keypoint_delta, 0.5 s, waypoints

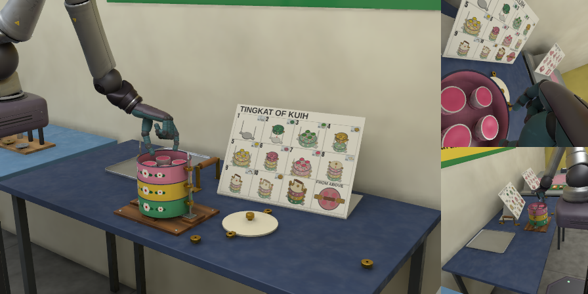R -162 445 1414, 17 95 -25, 98 -13 16, 31, tips 15 15 125, 15 78 125, 6 44 67, -10 42 59, -22 41 53. Base. Camera 659, 0 30 95, 100 1 0

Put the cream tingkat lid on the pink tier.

R500489500496501498505500500t500500500i500502500m500500507r500499506l500499506 B500500500
